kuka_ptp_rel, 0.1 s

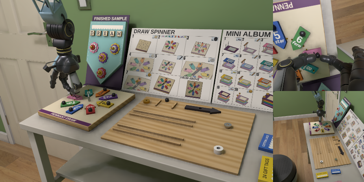R joints -7 55 0 100 10 23 -67, 734 101 50, 4 7 -100, 42 90 7, 9, tips 0 -19 158, 30 111 168, 0 14 160, -30 112 167. Torso joints 636. Camera -135 -589 495, 84 36 -40, 36 -93 -8

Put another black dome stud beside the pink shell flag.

PTP_REL {A1 -0.79, A2 0.18, A3 -0.13, A4 -0.84, A5 0.04, A6 0.61, A7 0.72}
GRIP(14.3)
SET_thumb({thumb_x 0.0, thumb_y -1.4, thumb_z 0.1})
SET_index({index_x 0.0, index_y 4.1, index_z -2.7})
SET_middle({middle_x 0.0, middle_y 3.5, middle_z 0.1})
SET_ring({ring_x 0.0, ring_y 3.1, ring_z -2.4})
